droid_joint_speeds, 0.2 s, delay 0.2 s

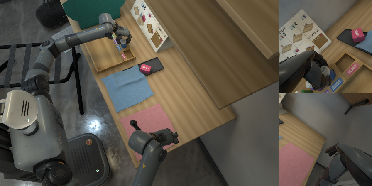R joints 56 75 -21 108 -107 93 -142, 536 -217 263, 0 0 -100, 100 0 0, 96, tips 17 -13 122, 29 106 123, 6 107 125, -18 107 121. L joints 22 70 -10 89 69 -69 7, 609 496 74, -6 0 -100, -100 6 6, 32, tips 16 -22 123, 26 -70 125, 6 -71 124, -14 -43 57. Torso joints 543. Base. Camera 352 -384 1207, 17 39 -90, 93 -37 2

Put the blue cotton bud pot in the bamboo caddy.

[0.00, 0.00, 0.00, 0.00, 0.00, 0.00, 0.00, 0.00, 0.000, 0.000, 0.000, 0.000, 0.000, 0.000, 0.000, 0.000, 0.000, 0.000, 0.000, 0.000, 0.01, 0.00, 0.00, 0.00, 0.00, -0.01, 0.00, 0.61, 0.000, 0.011, 0.001, 0.000, -0.007, 0.001, 0.000, -0.012, 0.001, 0.000, 0.000, 0.000, 0.000, 0.000, 0.000, 0.00]
